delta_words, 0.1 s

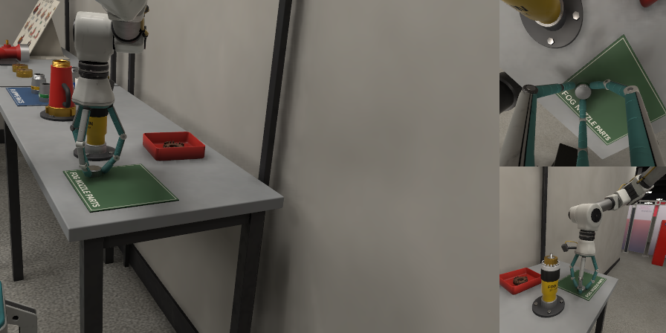R -301 412 1053, 0 100 0, 80 0 -61, 35, tips 0 -24 198, 20 11 198, -21 12 198. Base. Camera 1189, 3 33 94, 99 -10 0

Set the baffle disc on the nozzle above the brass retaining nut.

R right 0 open 8t500496502i504502501m497501501 B500500500
